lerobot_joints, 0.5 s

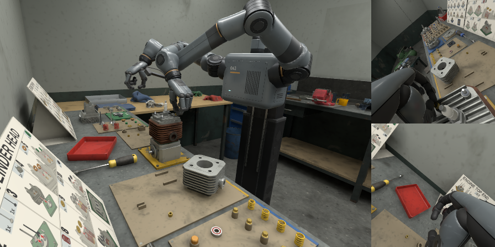R joints 61 109 -58 133 75 -58 58, 527 -325 238, 0 0 -100, 100 -10 0, 9, tips 17 28 107, 26 64 109, 6 43 74, -13 40 67. L joints 124 21 -109 90 121 -96 167, 512 -6 182, 0 0 -100, 2 -100 0, 0, tips 15 -44 105, 24 -51 108, 6 -45 63, -14 -42 57. Torso joints 668. Base. Camera 977 583 379, -62 -73 -29, -77 64 4
{"right_j1.pos": 61.4, "right_j2.pos": 108.7, "right_j3.pos": -57.9, "right_j4.pos": 132.8, "right_j5.pos": 75.0, "right_j6.pos": -57.6, "right_j7.pos": 57.8, "right_grip.pos": 9, "right_thumb_x.pos": 17.4, "right_thumb_y.pos": 28.3, "right_thumb_z.pos": 107.3, "right_index_x.pos": 25.6, "right_index_y.pos": 64.5, "right_index_z.pos": 108.7, "right_middle_x.pos": 5.6, "right_middle_y.pos": 43.3, "right_middle_z.pos": 74.4, "right_ring_x.pos": -13.1, "right_ring_y.pos": 40.2, "right_ring_z.pos": 66.6, "left_j1.pos": 124.3, "left_j2.pos": 21.3, "left_j3.pos": -109.4, "left_j4.pos": 90.2, "left_j5.pos": 121.1, "left_j6.pos": -95.7, "left_j7.pos": 167.0, "left_grip.pos": 0, "left_thumb_x.pos": 14.7, "left_thumb_y.pos": -43.6, "left_thumb_z.pos": 105.1, "left_index_x.pos": 24.3, "left_index_y.pos": -50.7, "left_index_z.pos": 107.9, "left_middle_x.pos": 5.6, "left_middle_y.pos": -44.8, "left_middle_z.pos": 63.1, "left_ring_x.pos": -13.5, "left_ring_y.pos": -42.4, "left_ring_z.pos": 56.7, "t1.pos": 668.5, "forward.pos": 0.0, "left.pos": 0.0, "turn_left.pos": 0.0}

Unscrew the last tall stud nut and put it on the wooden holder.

{"right_j1.pos": 61.3, "right_j2.pos": 108.7, "right_j3.pos": -57.9, "right_j4.pos": 132.6, "right_j5.pos": 75.1, "right_j6.pos": -57.5, "right_j7.pos": 57.6, "right_grip.pos": 9, "right_thumb_x.pos": 17.5, "right_thumb_y.pos": 27.4, "right_thumb_z.pos": 107.3, "right_index_x.pos": 25.7, "right_index_y.pos": 64.4, "right_index_z.pos": 108.8, "right_middle_x.pos": 5.6, "right_middle_y.pos": 43.5, "right_middle_z.pos": 74.1, "right_ring_x.pos": -13.2, "right_ring_y.pos": 40.2, "right_ring_z.pos": 66.1, "left_j1.pos": 124.4, "left_j2.pos": 21.4, "left_j3.pos": -109.4, "left_j4.pos": 90.5, "left_j5.pos": 121.1, "left_j6.pos": -95.7, "left_j7.pos": 167.2, "left_grip.pos": 0, "left_thumb_x.pos": 18.8, "left_thumb_y.pos": -48.5, "left_thumb_z.pos": 103.4, "left_index_x.pos": 23.3, "left_index_y.pos": -42.3, "left_index_z.pos": 103.3, "left_middle_x.pos": 5.6, "left_middle_y.pos": -44.8, "left_middle_z.pos": 63.0, "left_ring_x.pos": -13.3, "left_ring_y.pos": -41.7, "left_ring_z.pos": 57.2, "t1.pos": 668.4, "forward.pos": 0.2, "left.pos": 0.0, "turn_left.pos": -0.1}
